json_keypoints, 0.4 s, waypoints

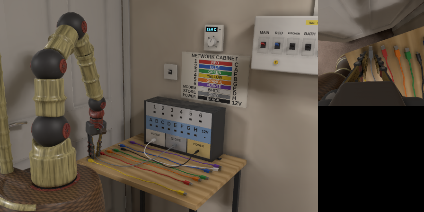R 450 184 24, 6 16 -99, 93 -36 0, 23. Camera -710 -880 678, 83 49 -25, 51 -86 1
{"arm": {"points": [442.9, 165.3, 141.8, 430.4, 192.2, 23.6, 470.3, 176.6, 23.5]}}

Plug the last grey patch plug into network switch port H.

{"arm": {"points": [441.6, 163.7, 140.1, 440.3, 186.8, 21.9, 459.0, 179.5, 22.0]}}
